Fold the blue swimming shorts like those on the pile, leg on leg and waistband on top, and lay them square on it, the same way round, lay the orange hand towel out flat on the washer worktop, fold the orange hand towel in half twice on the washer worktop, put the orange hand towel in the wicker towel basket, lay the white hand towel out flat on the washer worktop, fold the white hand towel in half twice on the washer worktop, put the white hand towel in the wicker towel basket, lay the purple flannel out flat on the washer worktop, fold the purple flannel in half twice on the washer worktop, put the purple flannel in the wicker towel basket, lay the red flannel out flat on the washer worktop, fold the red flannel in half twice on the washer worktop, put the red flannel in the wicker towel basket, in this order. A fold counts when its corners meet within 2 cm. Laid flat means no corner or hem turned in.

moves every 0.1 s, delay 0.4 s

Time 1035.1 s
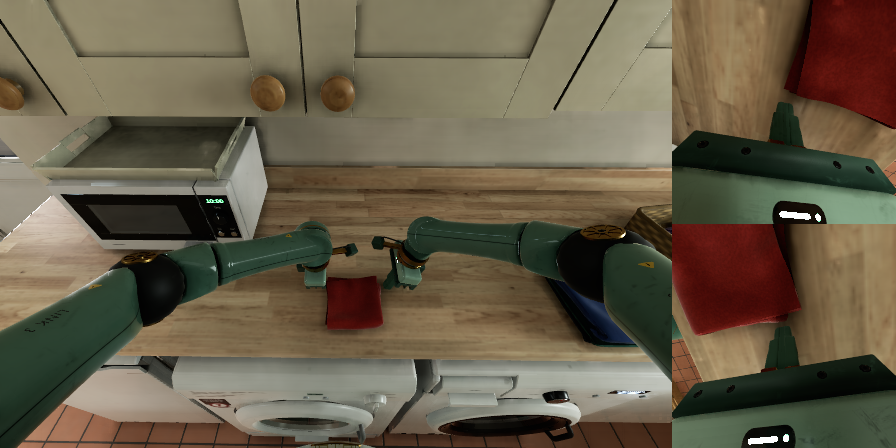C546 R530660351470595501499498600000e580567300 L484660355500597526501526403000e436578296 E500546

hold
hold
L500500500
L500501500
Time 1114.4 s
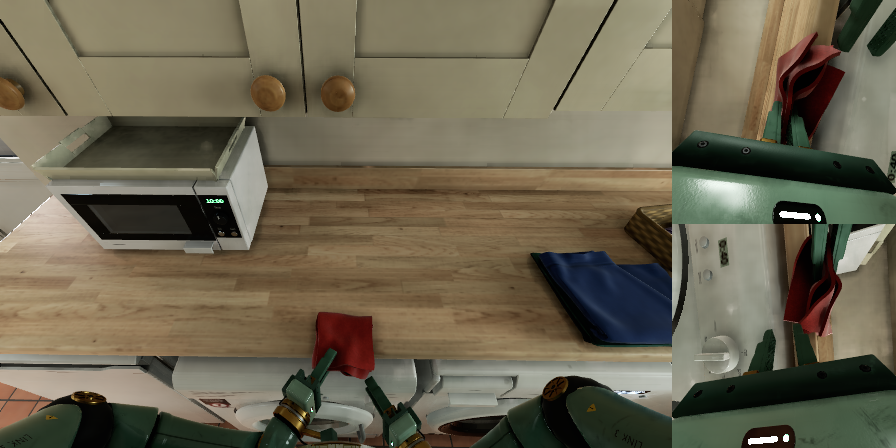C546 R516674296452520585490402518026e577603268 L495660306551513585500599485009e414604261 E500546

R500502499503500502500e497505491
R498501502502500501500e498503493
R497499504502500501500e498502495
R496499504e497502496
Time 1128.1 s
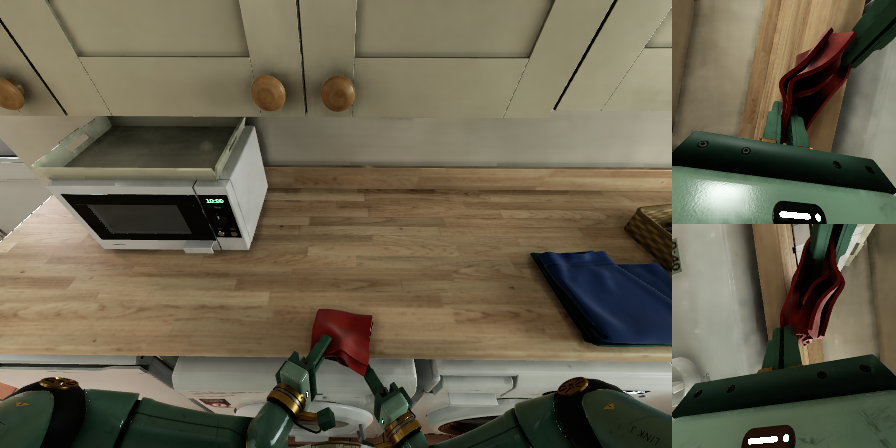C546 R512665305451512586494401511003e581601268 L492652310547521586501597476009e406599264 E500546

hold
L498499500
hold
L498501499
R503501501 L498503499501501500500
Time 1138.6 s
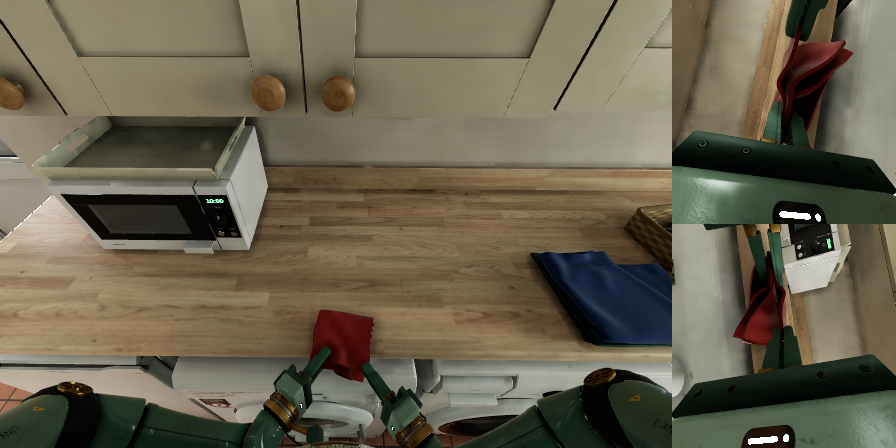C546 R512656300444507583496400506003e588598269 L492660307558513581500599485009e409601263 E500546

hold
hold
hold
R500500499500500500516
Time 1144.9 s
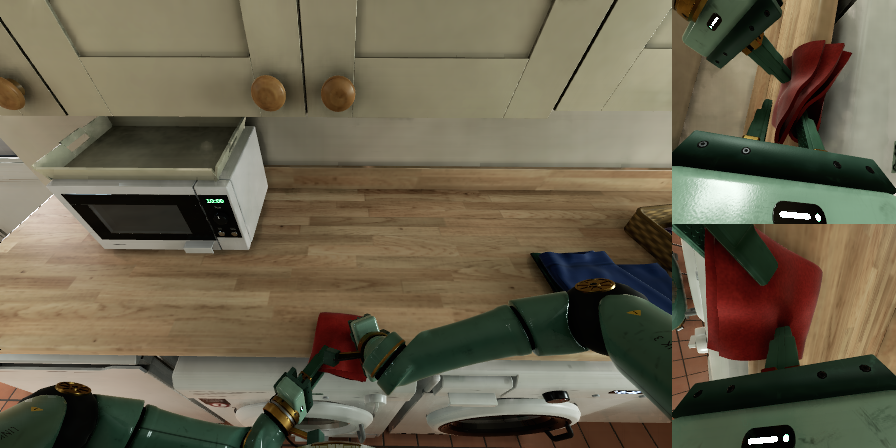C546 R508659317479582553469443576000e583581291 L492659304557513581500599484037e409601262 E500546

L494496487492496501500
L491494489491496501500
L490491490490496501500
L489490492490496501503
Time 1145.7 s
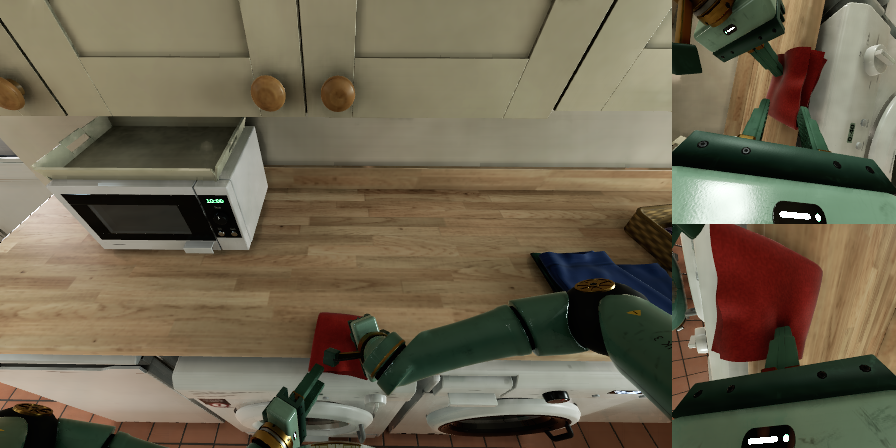C546 R508659317479582553469443576000e583581291 L487655293548533581500592462040e399599256 E500546

L489494505492496502500
L490495505493497501500
L493496503494498501500
L495497503496498501500
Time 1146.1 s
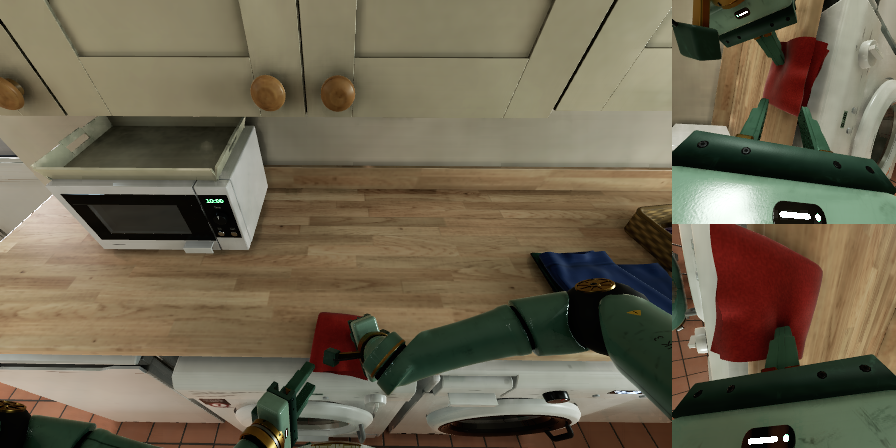C546 R508659317479582553469443576000e583581291 L482651293542546578500586449043e394596257 E500546

L497498502
hold
hold
hold
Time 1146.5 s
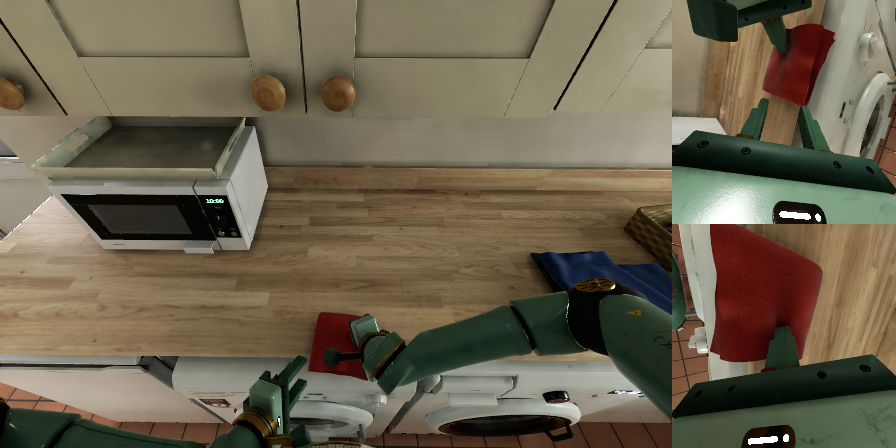C546 R508659317479582553469443576000e583581291 L479650294538553575501581442043e391593257 E500546

R500500501
R500501503500499500500
R500501506500498500500
R500500509500498500500
R500500510499498500500
R500501511499498500500
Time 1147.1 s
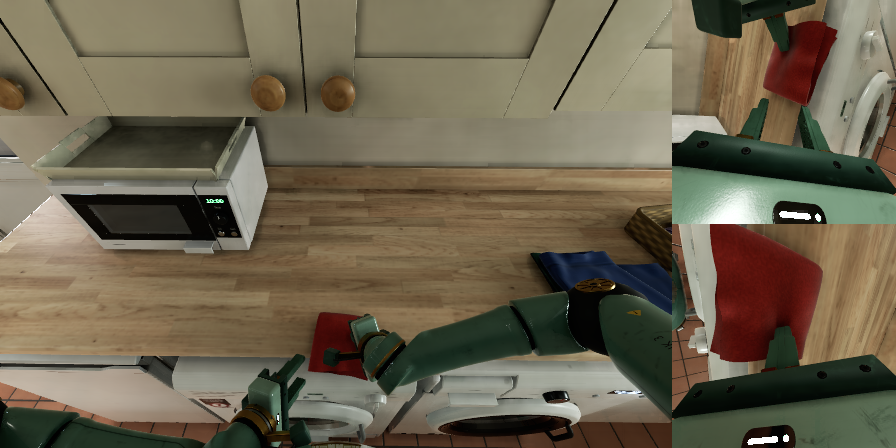C546 R508659317479582553469443576000e583580291 L479650295538554576501581442043e391593257 E500546

R501501510500498500500
R501500510500498500500 L500500500
R501500510500498500500
R500501510500498500500
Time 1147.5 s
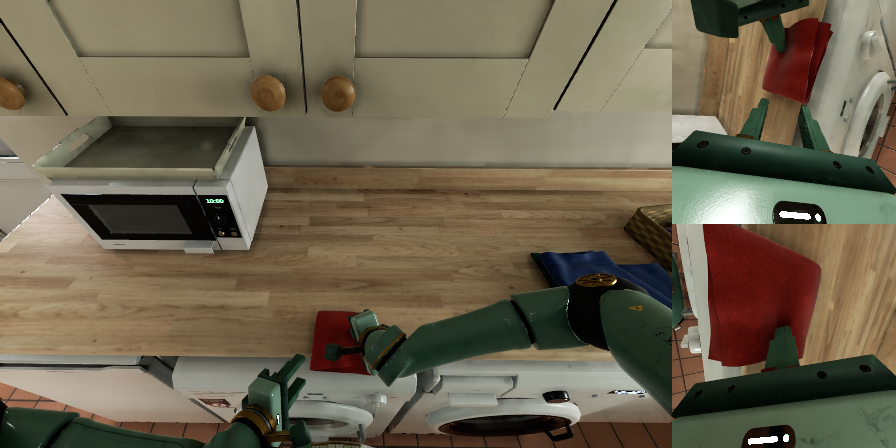C546 R508659320477583551467444576000e582578293 L479650295538553576501581442043e391593257 E500546

R500501510500498500500
R500500510500498500500
R500500510500498500500
R500501510500498500500
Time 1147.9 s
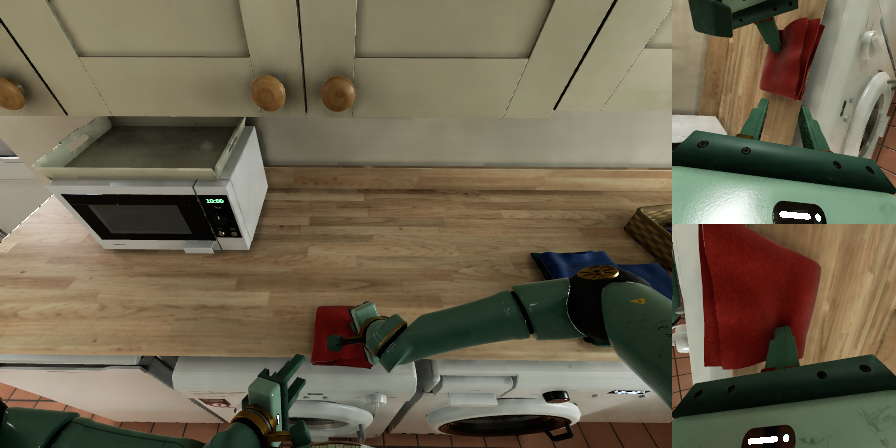C546 R508659324475583551464444575000e582577294 L479650295538553576501581442043e391593257 E500546

R500501510500498500500
R501500510500498500500
R501500509
R501501508500499500500
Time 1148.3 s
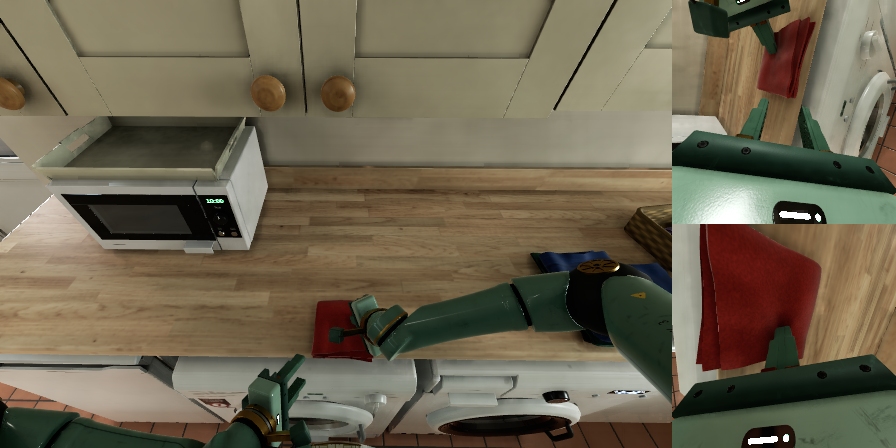C546 R508659328474583550463444574000e582575295 L479650295538553576501581442043e391593257 E500546

R500501506
R500501505500499500500
hold
R500500502
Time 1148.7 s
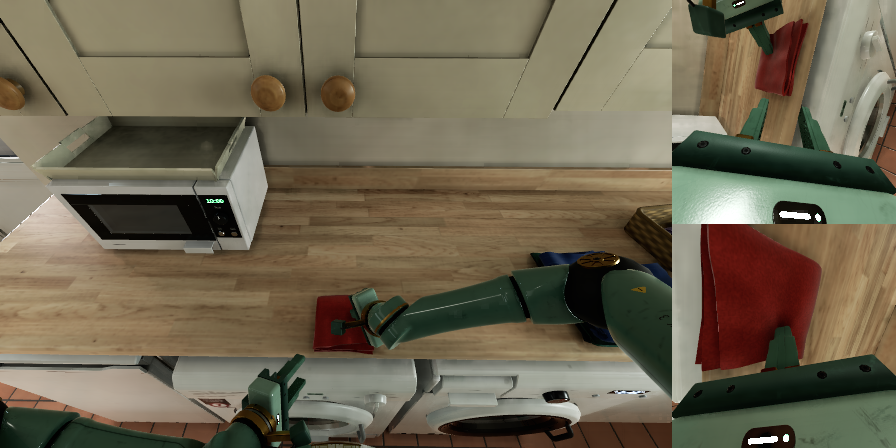C546 R508659332473583549461444573000e581573296 L479650295538553576501581442043e391593257 E500546

hold
hold
hold
R502494499501501500500
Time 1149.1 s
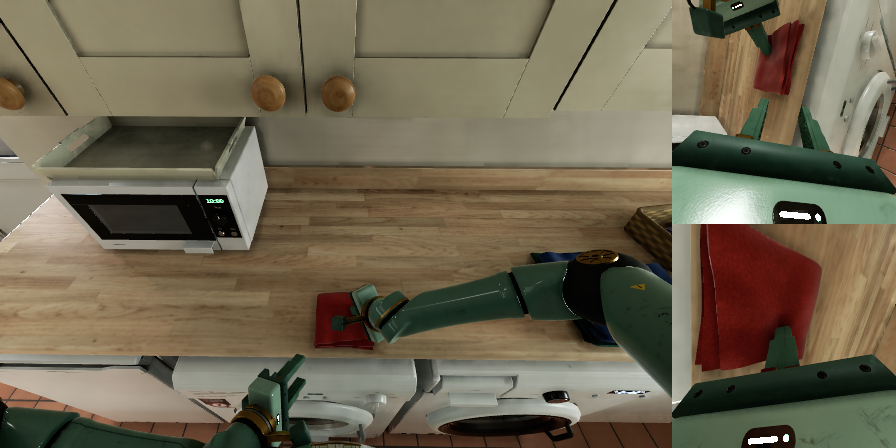C546 R508659334472583549460444572000e581573297 L479650295538553576501581442043e391593257 E500546

R503487497502501500500
R506484495503502501500
R509485493504504501510
R513488490505505502507
R516491487507505503506
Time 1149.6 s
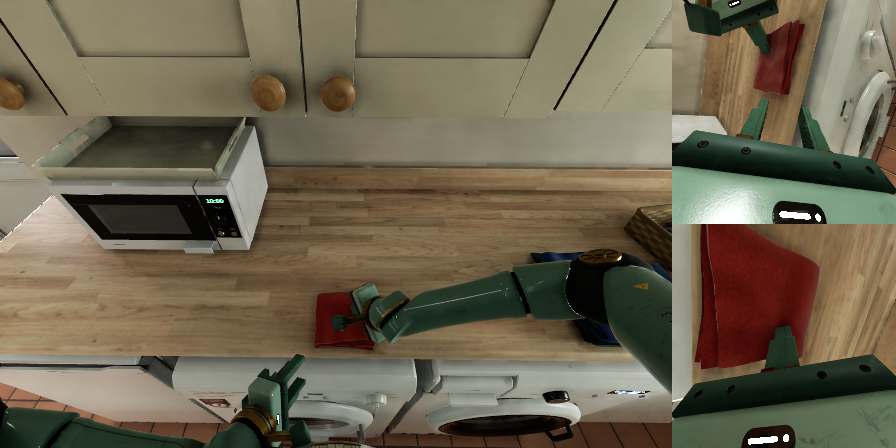C546 R509656333472582550460443572000e583572296 L479650295538554576501581442043e391593257 E500546

R519493485507505503500
R520494484507506503506
R519495484508506503500
R518498483508506503504e516510480
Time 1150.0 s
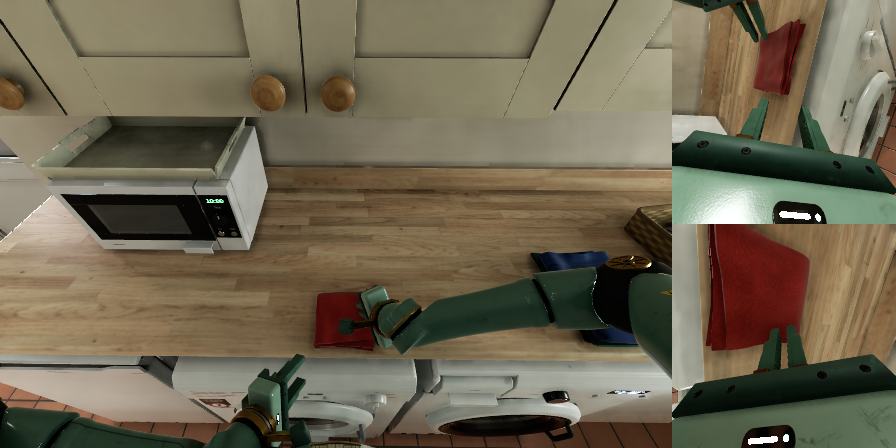C546 R513651330473578556466438570004e588572294 L479650295538553576501581442043e391593257 E500546

R517500483508506503500
R515502483508507502503
R513503484508507502500
R511503486507506502500
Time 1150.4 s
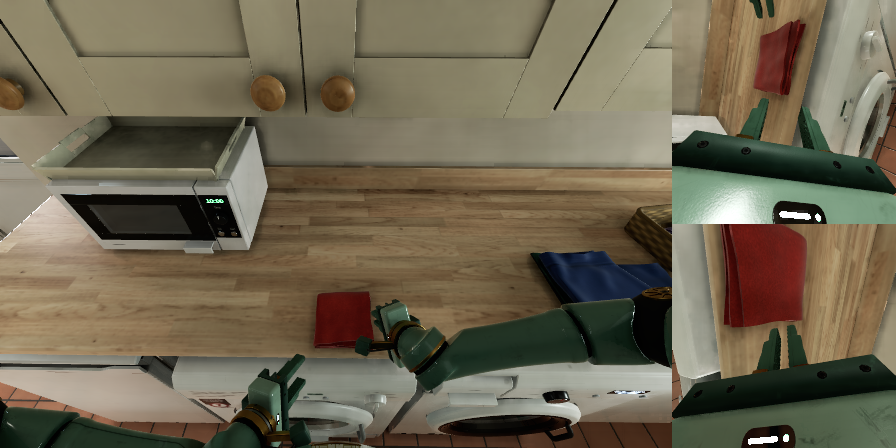C546 R522649322475569568476428565015e599578284 L479650295538553576501581442043e391593257 E500546

R507503489505504502500
R505503492504503501500
R503502496
hold
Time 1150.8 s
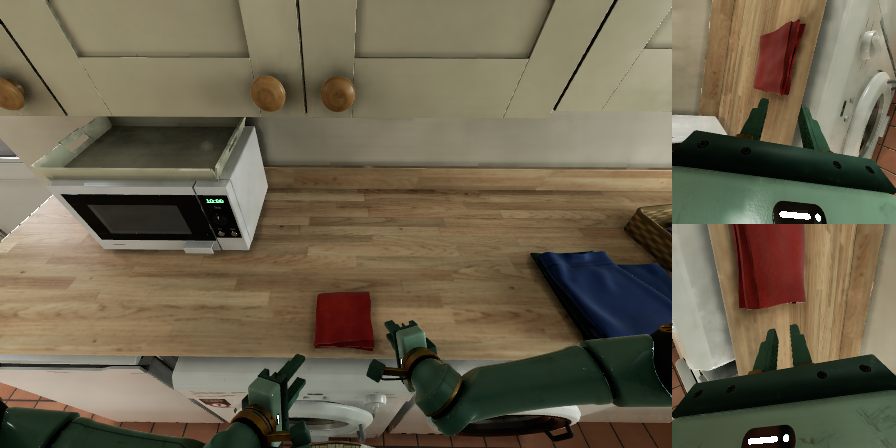C546 R528650316480561577484421559018e602584275 L479650295538554576501581442043e391593257 E500546

hold
hold
hold
hold
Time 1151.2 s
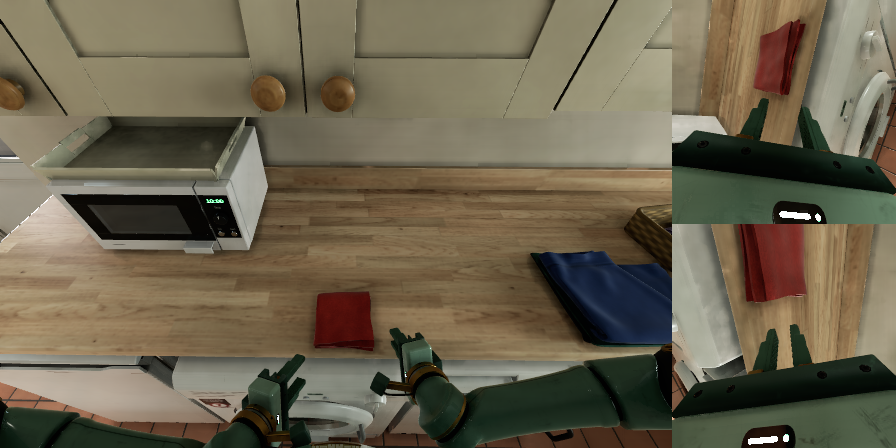C546 R529651314482558579486419556018e603586273 L479650295538554576501581442043e391593257 E500546

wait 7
R497498504498500500500
R494496509497501499497
R491494513496501499500
R490494515494501499496e491494516
R490494517494501499500
R490495517494501499500
R490497517494501499500
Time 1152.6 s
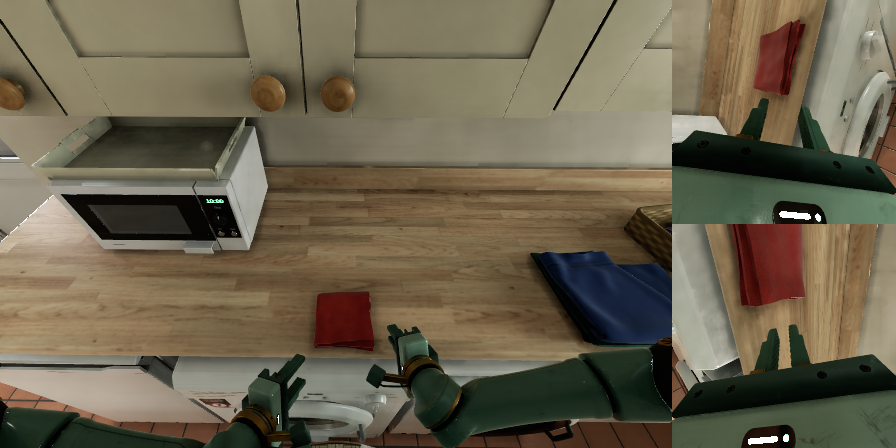C546 R528650316483560578486420559015e602585274 L479650295538553576501581442043e391593257 E500546

R490498517494502499497
R491498518494502499500
R492499518494502499500
R492500519494502499500
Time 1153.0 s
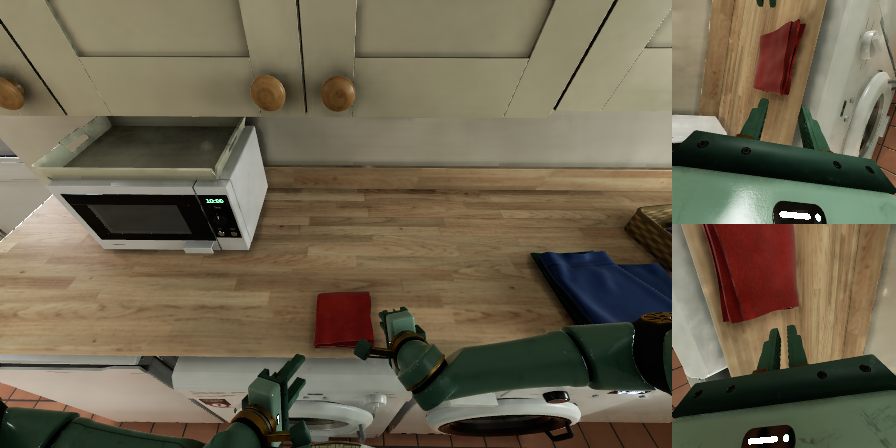C546 R523648324485568572486427567011e596582282 L479650295538553576501581442043e391593257 E500546

R492501521495502499500e485492515
R493502522495502499500
R493504521495502499493
R494505518495502499500
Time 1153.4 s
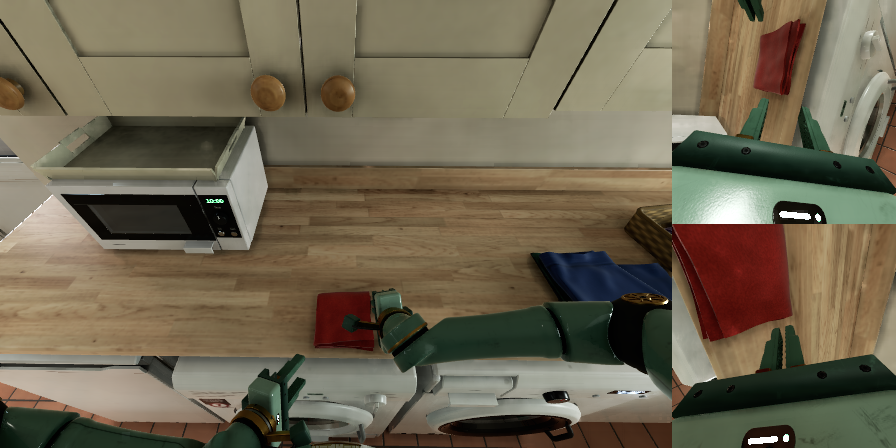C546 R519648332488574566487433573007e591580287 L479650295538554576501581442043e391593257 E500546

R495506516495502499500
R497510512496502500500
R498514507497501500500
R499515501498500500500
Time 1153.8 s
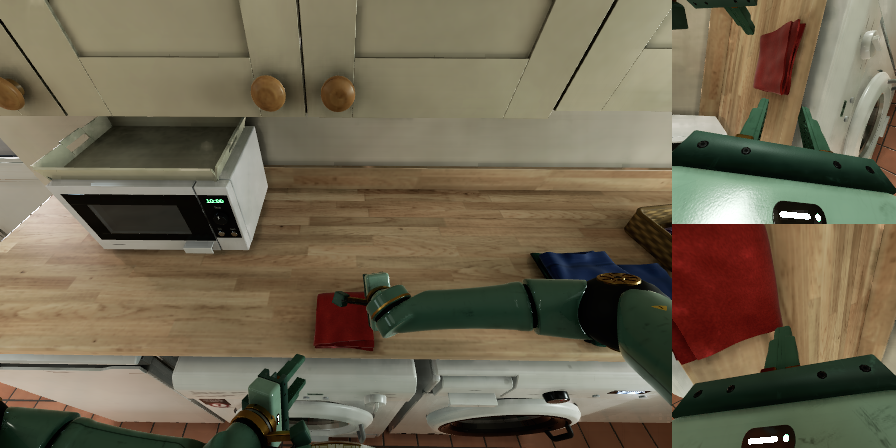C546 R516650341492579561488439578000e584578292 L479650295538554576501581442043e391593257 E500546

R500513497499500500500
R500510495
R500507495
R500504496
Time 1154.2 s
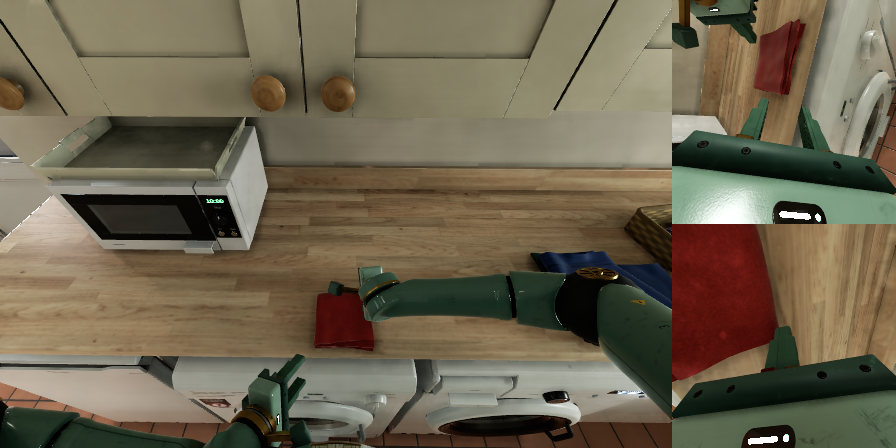C546 R515655345493582557489443581000e580579293 L479650295538554576501581442043e391593257 E500546

hold
hold
hold
R500493500
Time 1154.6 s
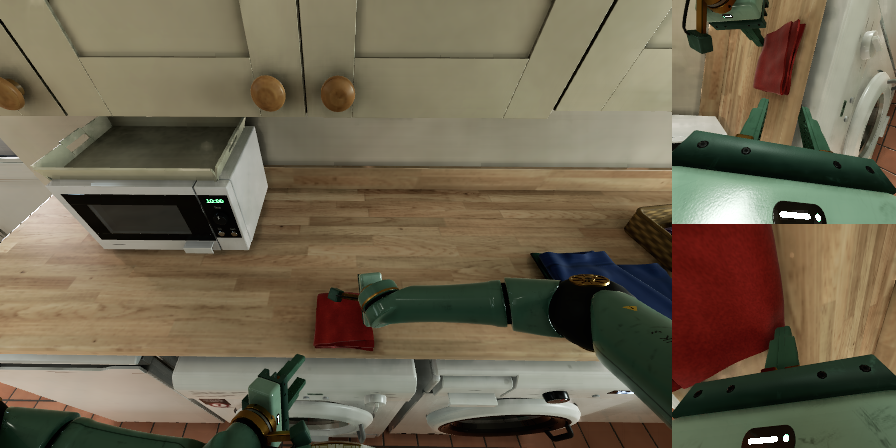C546 R515659343493582556489443582000e579581292 L479650295538554576501581442043e391593257 E500546

R499487499
R496487497500501500500
R494490495499502500500
R491494491499502500500e494499503
R488497486499502500500
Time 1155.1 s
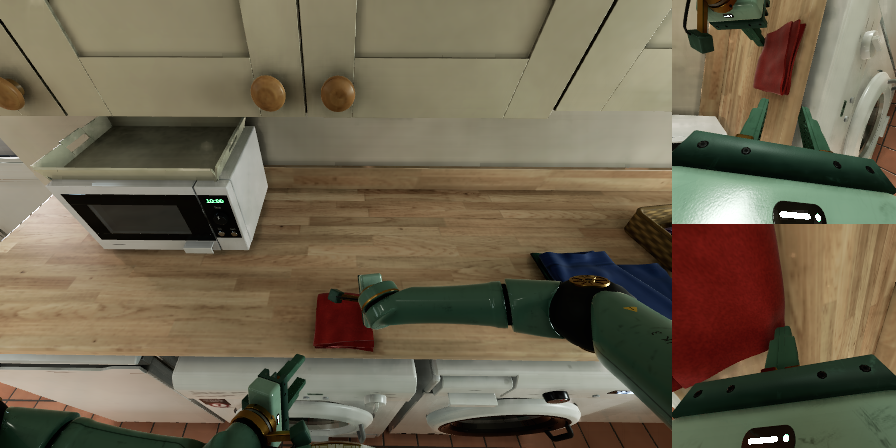C546 R515657343493582556489443582000e580580293 L479650295538554576501581442043e391593257 E500546

R486498483499503500500
R486499482
R488502482499502499500
R490504484498502499500
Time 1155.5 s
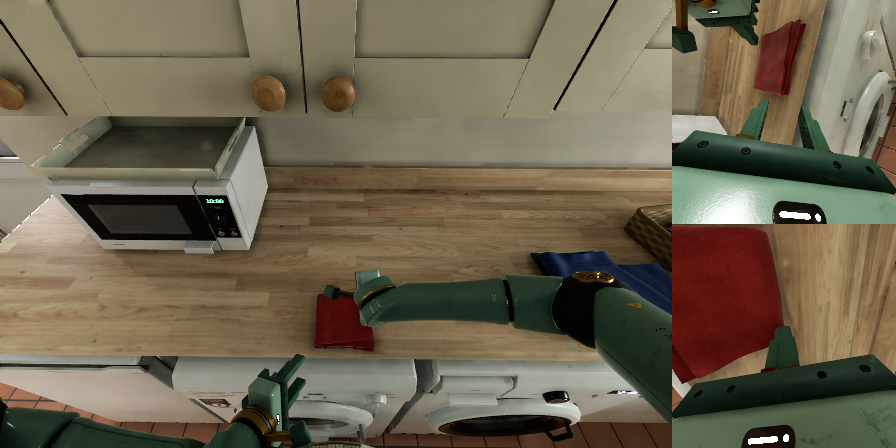C546 R512653340494583556491444582000e578580293 L479650295538554576501581442043e391593257 E500546

R492507487498502500500
R494509490
R497509493499501500500
R498508495
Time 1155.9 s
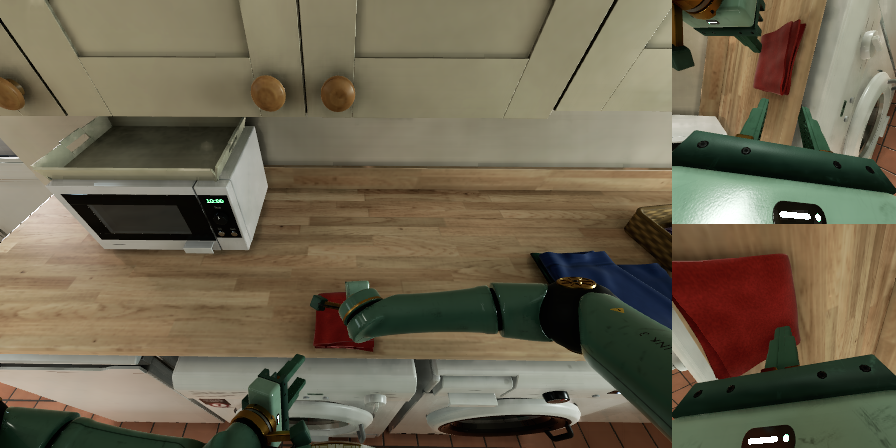C546 R506654333497584555494445583000e574583292 L479650295538554576501581442043e391593257 E500546

hold
R499501499
hold
hold
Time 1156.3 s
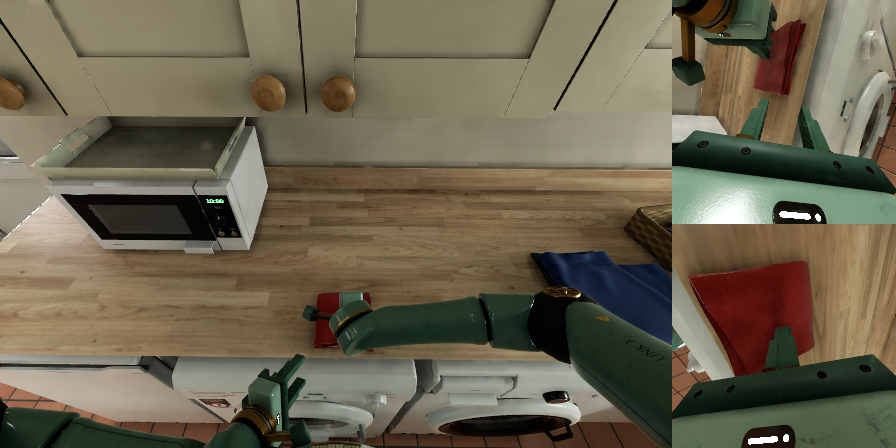C546 R504657329498585553495447585000e572586290 L479650295538554576501581442043e391593257 E500546

hold
R500501499
R500503499
hold
R500502500
hold
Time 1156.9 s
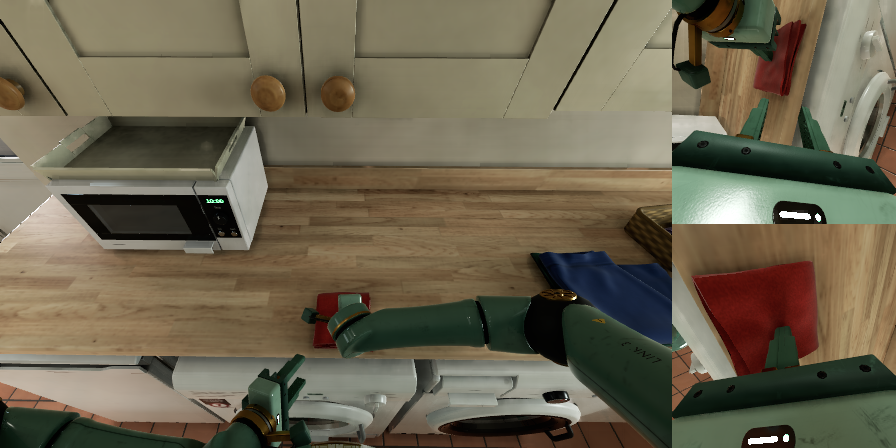C546 R504658328498585553495447585000e571586290 L479650295538554576501581442043e391593257 E500546

hold
hold
hold
hold
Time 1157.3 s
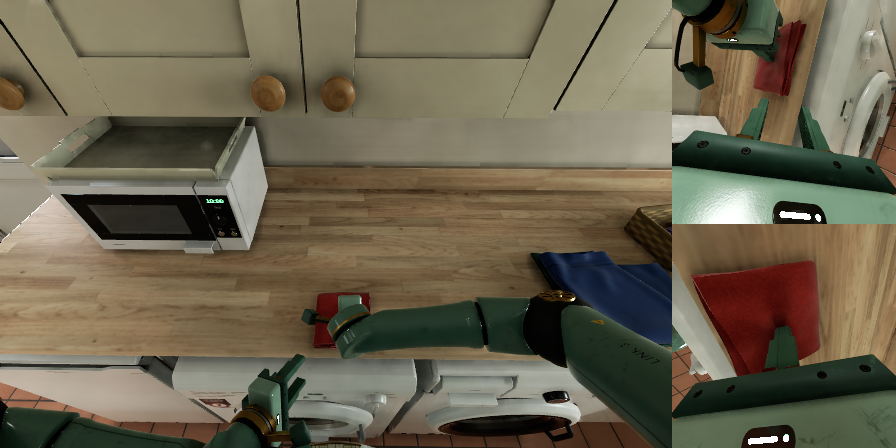C546 R504659328498585553495447585000e571587290 L479650295538553576501581442043e391593257 E500546

hold
hold
R500501500
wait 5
R500501498
R500501496499500500500
R500500493
R500500491
R500501490
R500501489
R500501489
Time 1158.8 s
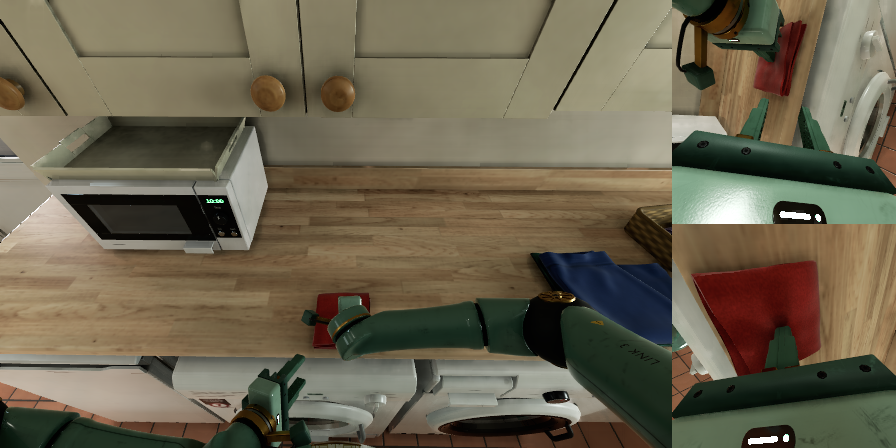C546 R504659328498585552495447585000e571587290 L479650295538554576501581442043e391593257 E500546

R500501489
R500501489
R500501489499501500500
R500500490
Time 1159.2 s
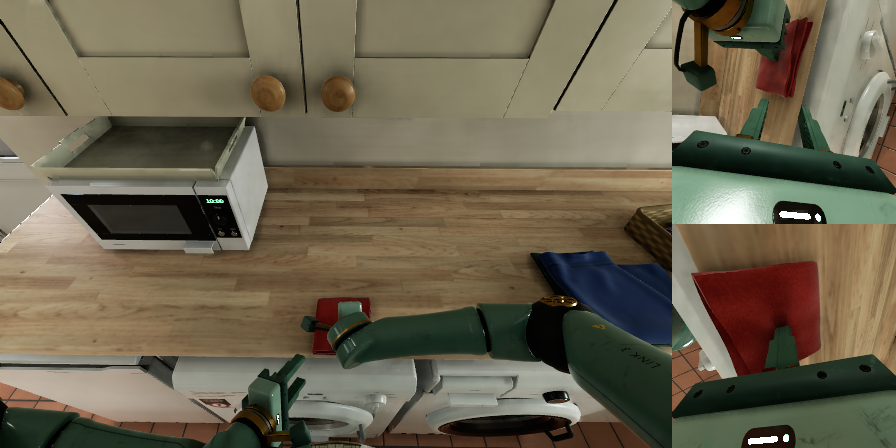C546 R504659324498585552495447585000e572588288 L479650295538553576501581442043e391593257 E500546

R500501492
R500501493
R500501494
R500501496
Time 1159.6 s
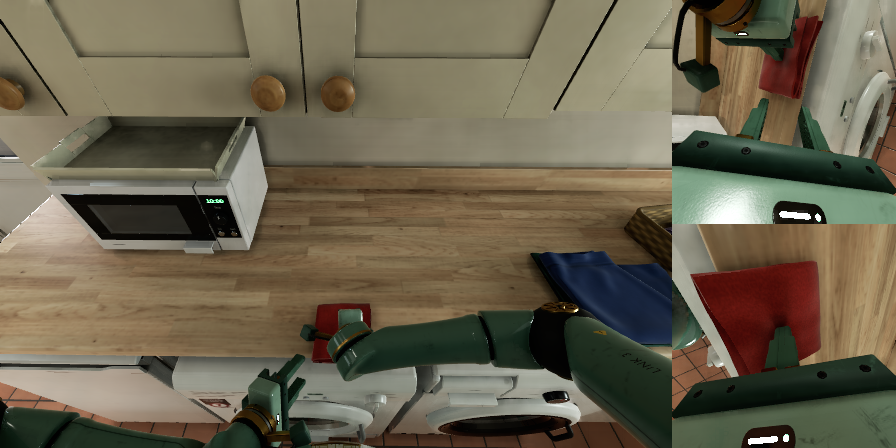C546 R504659319498585552496448585000e573590287 L479650295538553576501581442043e391593257 E500546

hold
hold
R500494498500500501510
R501487497501499501508
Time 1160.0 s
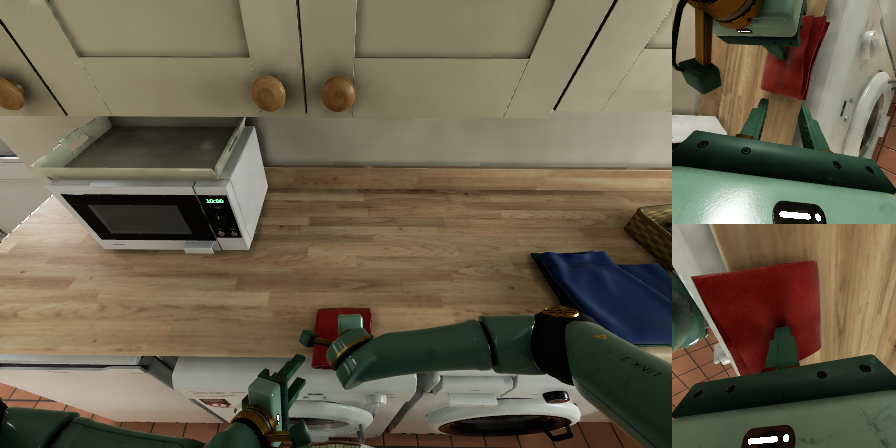C546 R504659317498585552496448585000e573590286 L479650295538554576501581442043e391593257 E500546

R502484496502499500500
R502484495503500500508
R502487491505501500500
R503492488508501500511
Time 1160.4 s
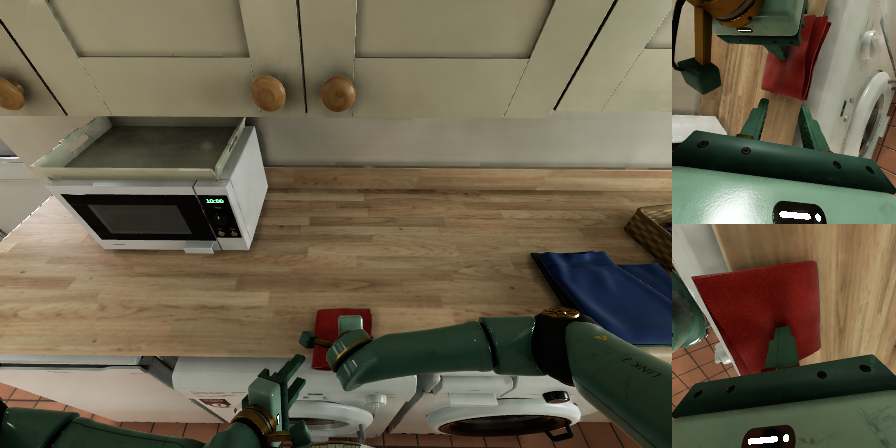C546 R504658316497585552496448585010e574590286 L479650295538554576501581442043e391593257 E500546

R505495483510500500500
R505496479510500500511
R505497478509501500500e503511485
R506498480509501500509e502510486
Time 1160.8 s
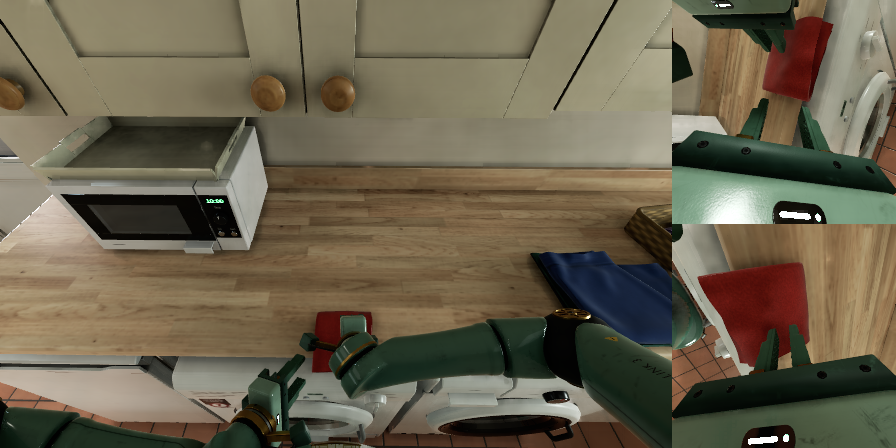C546 R505652313497582557496443582027e577592283 L479650295538554576501581442043e391593257 E500546

R507501483510501500500
R507504484510501500509
R506510486510501500500
R506515488510501500509
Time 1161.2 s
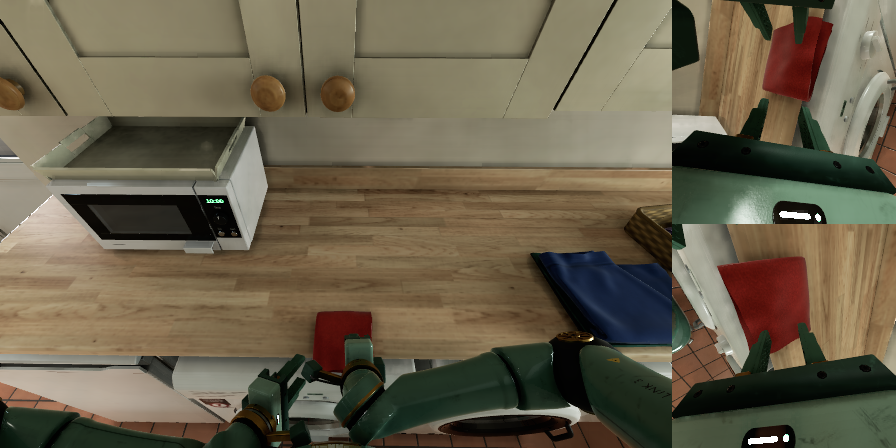C546 R507650305497573568497432573048e578596277 L479650295538553576501581442043e391593257 E500546

R504517492509501500500
R502517496507501500506
R501516500504500500500
R501514502502500501500
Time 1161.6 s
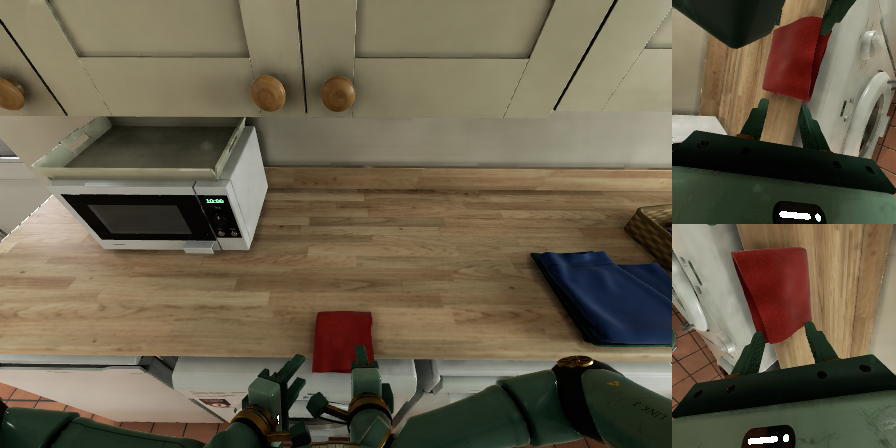C546 R510653299498562578498422562066e578601270 L479650295538554576501581442043e391593257 E500546

R502511503501500500500e496499504
R502508503
R501504502
R500501501500500500503
